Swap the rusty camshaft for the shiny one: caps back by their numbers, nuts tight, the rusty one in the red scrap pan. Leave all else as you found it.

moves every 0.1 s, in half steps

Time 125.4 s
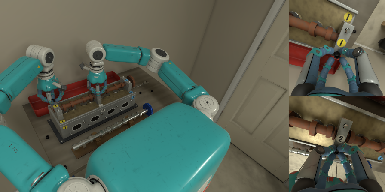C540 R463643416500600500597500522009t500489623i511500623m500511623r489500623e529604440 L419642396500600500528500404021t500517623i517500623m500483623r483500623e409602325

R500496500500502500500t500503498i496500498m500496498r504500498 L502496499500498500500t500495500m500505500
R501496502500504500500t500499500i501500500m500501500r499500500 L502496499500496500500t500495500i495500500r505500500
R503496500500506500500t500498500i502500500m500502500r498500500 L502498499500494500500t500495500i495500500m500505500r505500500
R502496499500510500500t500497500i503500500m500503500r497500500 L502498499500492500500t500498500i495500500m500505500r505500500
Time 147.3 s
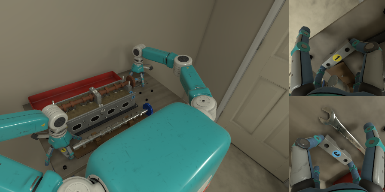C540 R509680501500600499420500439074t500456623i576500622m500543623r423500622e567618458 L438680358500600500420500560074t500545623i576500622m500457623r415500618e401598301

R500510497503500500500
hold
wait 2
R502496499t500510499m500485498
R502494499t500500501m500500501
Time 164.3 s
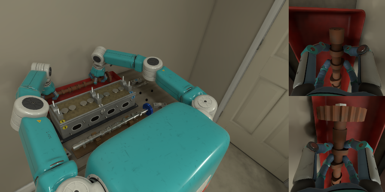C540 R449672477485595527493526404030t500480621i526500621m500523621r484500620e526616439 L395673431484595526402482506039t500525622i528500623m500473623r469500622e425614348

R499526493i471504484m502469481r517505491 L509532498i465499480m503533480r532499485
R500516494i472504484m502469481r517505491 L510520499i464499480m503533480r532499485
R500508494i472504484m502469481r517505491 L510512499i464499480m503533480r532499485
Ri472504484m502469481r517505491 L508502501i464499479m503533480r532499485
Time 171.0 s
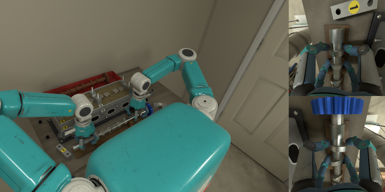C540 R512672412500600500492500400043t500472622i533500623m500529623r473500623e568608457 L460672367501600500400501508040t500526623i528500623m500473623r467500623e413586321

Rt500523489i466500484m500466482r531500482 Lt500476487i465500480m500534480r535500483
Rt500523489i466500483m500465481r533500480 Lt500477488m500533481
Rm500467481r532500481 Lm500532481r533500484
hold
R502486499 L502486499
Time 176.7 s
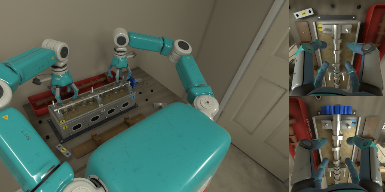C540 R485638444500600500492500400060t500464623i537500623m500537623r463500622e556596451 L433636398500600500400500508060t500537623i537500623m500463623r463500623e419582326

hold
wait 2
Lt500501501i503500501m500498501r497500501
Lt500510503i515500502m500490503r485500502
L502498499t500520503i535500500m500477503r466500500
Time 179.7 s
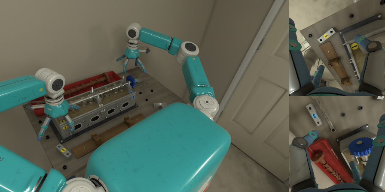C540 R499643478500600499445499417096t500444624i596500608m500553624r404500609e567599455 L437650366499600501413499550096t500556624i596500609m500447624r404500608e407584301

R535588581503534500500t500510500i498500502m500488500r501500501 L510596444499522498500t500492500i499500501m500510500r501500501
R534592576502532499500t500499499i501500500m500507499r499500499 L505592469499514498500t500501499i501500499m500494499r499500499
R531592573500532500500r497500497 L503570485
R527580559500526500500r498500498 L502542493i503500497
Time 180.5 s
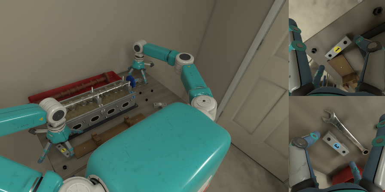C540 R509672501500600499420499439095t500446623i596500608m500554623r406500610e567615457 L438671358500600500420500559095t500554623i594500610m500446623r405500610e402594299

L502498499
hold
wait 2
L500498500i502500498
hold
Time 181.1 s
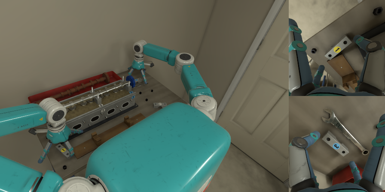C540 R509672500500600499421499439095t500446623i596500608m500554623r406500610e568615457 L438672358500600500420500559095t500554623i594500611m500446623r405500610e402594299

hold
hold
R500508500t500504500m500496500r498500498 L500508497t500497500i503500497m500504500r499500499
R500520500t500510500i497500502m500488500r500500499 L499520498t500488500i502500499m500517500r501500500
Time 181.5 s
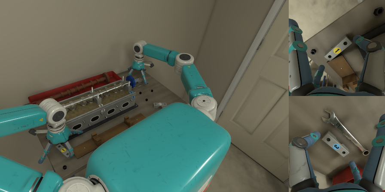C540 R509674501500600499421499439092t500447623i596500608m500553623r406500610e568615458 L438673358500600500420500559092t500553623i593500612m500447623r405500610e402594299

R500526500t500505500i500500501m500495500r498500498 L500528500t500496500i503500497m500506500r499500499
R502526499t500499500m500501500r498500498 L500526500t500487499i501500499m500519498r501500500
R502522499i502500499r498500498e496506501 L500522497t500505500i503500498m500493500r498500498
R502516499r498500498 L502516499m500492500
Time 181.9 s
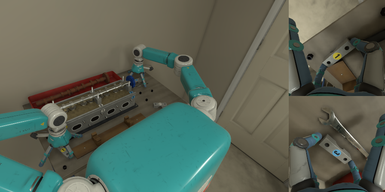C540 R509680501500600499421500439088t500449623i596500608m500551623r407500612e567618458 L438679358500600500420500559080t500548623i596500609m500454623r409500613e401597301

L502510499t500507500m500490500r495500496
R502502499r498500498 Lt500503500m500495500
Rr498500498 Lm500499500
Rr498500498 Lt500499500i502500498
Rt500505500m500495500r495500496 Lt500494500i501500499m500504500
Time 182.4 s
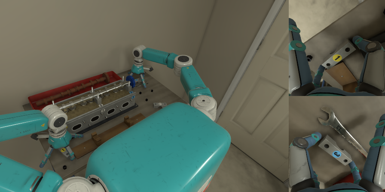C540 R509681501500600499421499439090t500449623i596500608m500551623r409500613e567618458 L438680358500600500420500559091t500552623i595500610m500448623r405500609e401598301

Lm500505500
Rm500495500 Lt500496500
Rm500495500r497500497 Li502500498m500505500
Rt500501500m500495500 Lm500505500
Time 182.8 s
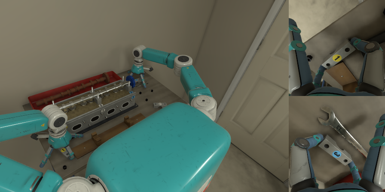C540 R509681501500600499421499439080t500453623i596500608m500546623r405500609e567618458 L438680358500600500420500559081t500547623i594500610m500453623r404500609e401598301

Rt500502500m500495500 Lt500499500m500505500
Rt500504500m500500501 Lt500497500m500505500
Rm500494500r498500498 Lt500496500m500500499
Rt500511499i497500502m500483498r500500499 Li502500498m500506499
Rt500517497i495500505m500472493r502500502 Lt500490499i499500500m500516498r502500502
Rt500518497i495500504m500472493r504500503 Lt500483497i497500502m500527494r505500504
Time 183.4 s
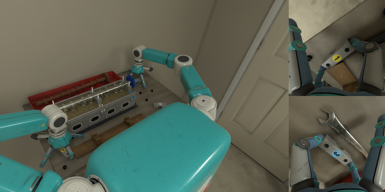C540 R509681501500600499421499439075t500455623i594500611m500543623r409500613e567618458 L438680358500600500420500559076t500546623i593500611m500456623r404500609e401598301

Rt500520496i495500504m500472492r505500503 Lt500482496i495500504m500527493r507500506
R502490499502502499500i495500504r505500503 L502492499t500479496i496500503m500528493
R500466494502504499500i495500504r506500504 L500466500i497500502r505500504e507480496
R497434487500508500500t500520496i494500504r506500503 L500434503t500480496i498500501r505500503e511464488
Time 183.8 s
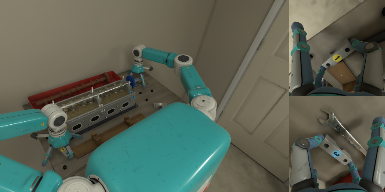C540 R509678500500600500420500440074t500455623i589500615m500543623r414500616e567617458 L438677358500600500419500559074t500545623i586500617m500457623r411500615e401596301

R493408467500526500500i494500504r506500503 L497406508501502502500r504500503e514454483
R487394448500546500500r505500503 L493388517500504500500
R483390438500554500500i496500502r506500503 L486386533500508500500r504500502
R483390438500554500500 L481394548500510500500i503500498r501500501
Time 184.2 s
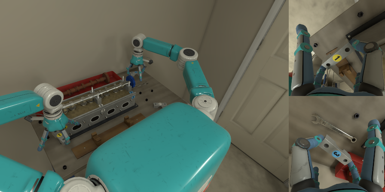C540 R506657491500600500406500465074t500455623i583500619m500543623r421500620e570606457 L436656362500600500421500562074t500545623i581500620m500457623r415500618e405587298

R482392436500556500500e501444486 L474402562500512500500
R481400432500560500500i497500502e497446484 L471410570500514500500r502500501
R475428416500574500500i496500502e495458485 L465432583500518500500r501500501
R471460401498588501500e494470490 L462456591500520500500
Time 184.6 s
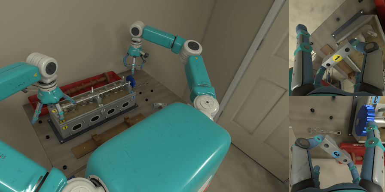C540 R501637476500600501401500511074t500455623i579500621m500543623r424500622e570595454 L429637378500600500429500570074t500545623i582500620m500457623r417500619e409583308

R468480396498594501500i499500500e491474489 L467480578501516502500r501500500
R469486400500592500500i499500500e485476489 L476492552501510502500r499500500
R476494417500574500500i498500500e484482490 L488498523
R486500444498550501500 L495498507r502500501
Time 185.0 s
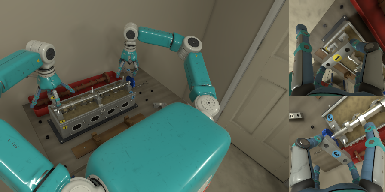C540 R495635455500600501427500568074t500455623i576500621m500543623r424500622e567590451 L424635390500600500435500576074t500545623i582500620m500457623r417500619e412585318

R495502473498526501500 L500498500501500502500
R499498490
R500498497
Lr502500501
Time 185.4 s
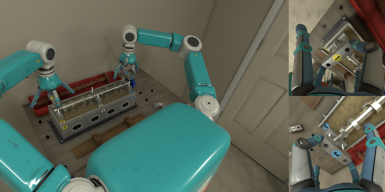C540 R494636452500600500435500576074t500455623i575500621m500543623r424500622e566589451 L424635390500600500435500576074t500545623i582500619m500457623r419500620e412585318

Lr496500497
Lr493500496
Lr491500495
Lr492500495
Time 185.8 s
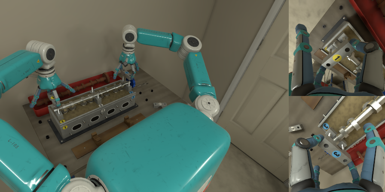C540 R494636452500600500435500576074t500455623i575500621m500543623r424500622e566590451 L424635390500600501435500576074t500545623i582500619m500457623r413500616e412585318

Lr497500497
Lr497500497
Lr497500497
Lr494500495
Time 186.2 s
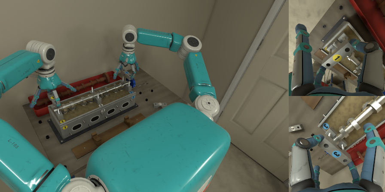C540 R494636452500600500435500576074t500455623i575500621m500543623r424500622e566590451 L424635390500600501435500576074t500545623i582500619m500457623r410500613e412585318

hold
hold
Ri509500495
Ri510500495
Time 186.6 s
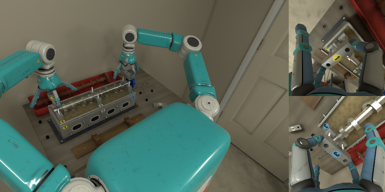C540 R494636452500600500435500576074t500455623i576500621m500543623r424500622e566590451 L424635390500600500435500576074t500545623i582500619m500457623r405500610e412585318

Ri510500495
Ri509500494
Ri509500494
Ri509500493
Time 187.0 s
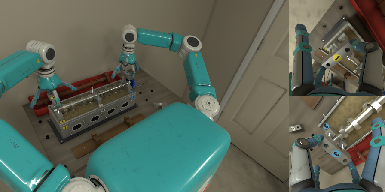C540 R494636452500600500435500576074t500455623i588500614m500542623r424500622e566590451 L424635390500600500435500576074t500545623i583500619m500457623r405500609e412585318

Ri508500493
Ri507500494
hold
hold
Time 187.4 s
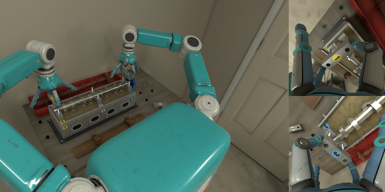C540 R494636452500600500435500576074t500455623i596500608m500543623r424500622e566590451 L424635390500600500435500576074t500545623i583500619m500457623r405500609e412585318

R502508499 L502508499
R502518499 L503518500498500501500
R500522500 L502524499
R500522500 L502522499
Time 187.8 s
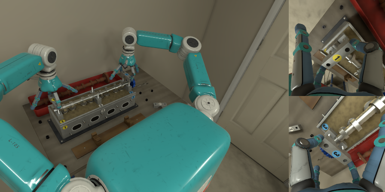C540 R494639452500600500435500576074t500455623i597500607m500543623r424500622e566591452 L424639391499600500435500576074t500545623i583500619m500457623r405500609e412586319

R502530499 L502528499
R502536499 L502534499
R502530499 L502530499
R502518499 L502520499
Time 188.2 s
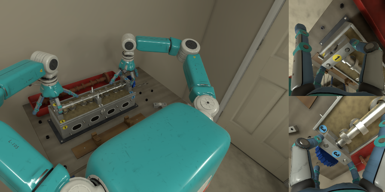C540 R494647452500600500435500576074t500455623i597500607m500543623r424500622e567594453 L424646391499600500435500576074t500545623i583500619m500457623r405500609e410589319

R502508496
hold
hold
hold
R501496502t500510499m500485498 Lt500490499i501500499m500515498r498500498
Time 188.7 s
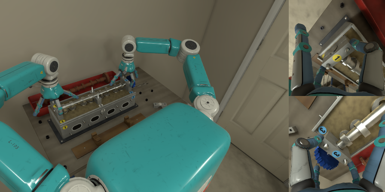C540 R494648452500600500435500576074t500455623i597500607m500543623r424500622e567595453 L424648391500600500435500576074t500545623i583500619m500457623r405500609e410590319

Rt500501500i499500500m500499500 Lt500501500i501500500m500501500r499500500
R502494499t500498500i499500500m500501500 L502494499t500502500m500499500
R500488497t500497500i501500499m500502500 L500488497t500503500i501500499m500498500r501500501
R502462499t500497500i503500498m500503500 L496466495t500503500m500497500
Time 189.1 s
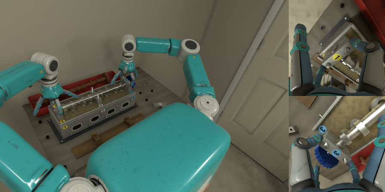C540 R494646452500600500435500576080t500452623i595500609m500545623r424500622e567595453 L424646390499600500435500576080t500548623i582500619m500455623r405500609e410590319

R510440497500496500500t500493500i502500498m500509500r494500497 L492442491t500507500i504500497m500491500e508472488
R550444491500474500500t500493500i501500500m500509500r487500493 L484436482t500509500i509500494m500487500r499500499
R592464487500450500500t500495500r486500492e589486500 L480444477i511500492m500490500
R617486486500438500500r487500492e612498498 L487466485i509500493m500495500
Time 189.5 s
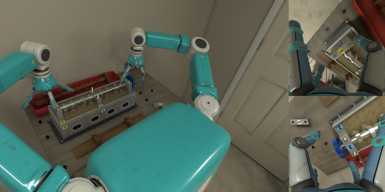C540 R507637450499600500418500557095t500445623i598500607m500553623r412500615e576591452 L420634387499600500435500576099t500556623i592500613m500443623r404500609e411584315

R619504485500438500500i499500501r491500493e617506492
R607540487499444498500r493500495 Li503500497
R590570488499450498500 Li503500497
R582588490500456497500
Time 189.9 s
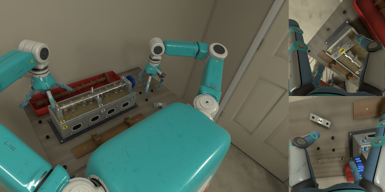C540 R529648448500600500402500520095t500445623i596500608m500554623r405500610e599595450 L420634387499600500435500576100t500557623i592500612m500443623r404500608e411584315

R577592492502458499500r499500499
R573590490500460500500r498500498
R567586489500464500500 L500498497502500499500
R550568494500474500500
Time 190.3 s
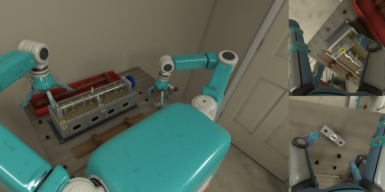C540 R544667446500600500400500492095t500445623i596500608m500554623r405500610e614600446 L420634387500600500435500576100t500557623i592500612m500443623r404500608e411584315

R529546496500484500500
R511524498
R504506499
L502496499
hold
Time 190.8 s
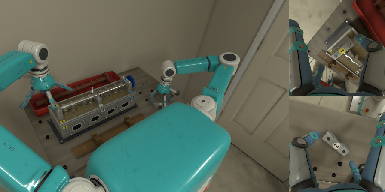C540 R546672445500600500401500487095t500445623i596500608m500554623r405500610e617602444 L420634387500600500435500576100t500557623i592500612m500443623r404500608e411584314

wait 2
Lt500501500i502500498m500499500r501500501
Lt500505501i497500502m500495500r506500505
Lt500510501i490500507m500490501r515500511
Lt500513500i485500509m500486500r520500513
